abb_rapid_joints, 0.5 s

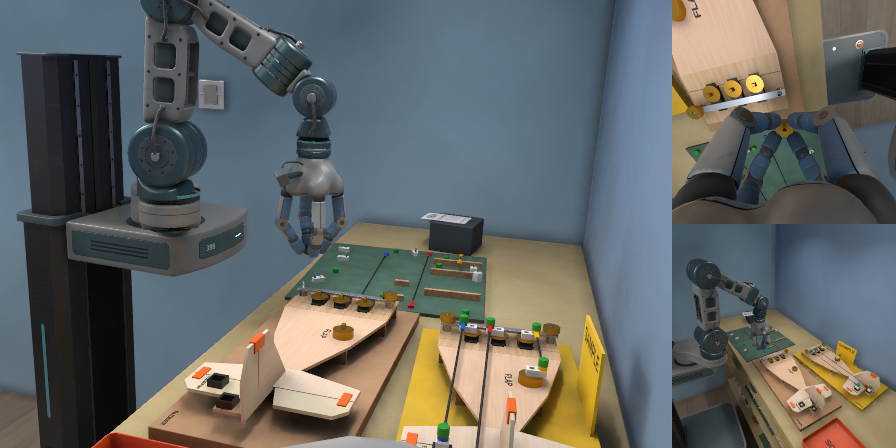R joints 52 -67 -4 134 0 50 -111, 411 -65 934, 0 0 -100, -59 81 0, 19, tips 0 -18 158, 20 0 158, 0 20 157, -18 0 158. Torso joints 576. Base. Camera 848 -1126 1254, -34 91 -24, 93 35 4
MoveAbsJ [52.4,-67.0,-4.3,134.4,-0.4,49.9,-111.2], vmax, fine, tool0;
g_MoveTo 19.1;
Set_thumb [0.0,-18.2,158.0];
Set_index [19.5,0.0,157.6];
Set_middle [0.0,19.8,157.2];
Set_ring [-18.3,0.0,157.8];
Set_torso [576.5];
Set_base [0.0,0.0,0.0];

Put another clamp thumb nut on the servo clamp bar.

MoveAbsJ [56.8,-65.0,0.0,134.7,-0.1,45.0,-130.3], vmax, fine, tool0;
g_MoveTo 4.0;
Set_thumb [0.0,-15.0,156.5];
Set_index [15.9,0.0,156.2];
Set_middle [0.0,17.5,156.1];
Set_ring [-13.4,0.0,155.8];
